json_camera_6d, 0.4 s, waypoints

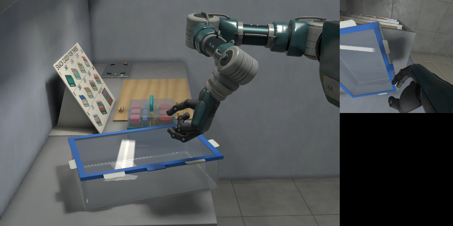R 8 21 1187, -87 14 47, 14 99 -3, 28, tips 15 25 124, 23 68 125, 6 68 125, -10 40 66, -21 39 60. Base. Camera 644, -2 -94 -33
{"arm": {"position": [0.008, 0.021, 1.187], "rotation": [0.468, -0.043, 0.883, 0.141, 0.990, -0.026], "gripper": 0.028, "thumb": [0.015, 0.025, 0.124], "index": [0.023, 0.068, 0.125], "middle": [0.006, 0.068, 0.125], "ring": [-0.010, 0.040, 0.066], "little": [-0.021, 0.039, 0.060]}, "base": [0.000, 0.000, 0.000]}

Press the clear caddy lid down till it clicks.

{"arm": {"position": [0.008, 0.021, 1.187], "rotation": [0.468, -0.042, 0.883, 0.141, 0.990, -0.028], "gripper": 0.028, "thumb": [0.014, 0.025, 0.124], "index": [0.024, 0.068, 0.125], "middle": [0.006, 0.069, 0.125], "ring": [-0.010, 0.041, 0.066], "little": [-0.021, 0.039, 0.060]}, "base": [0.003, 0.012, -0.002]}
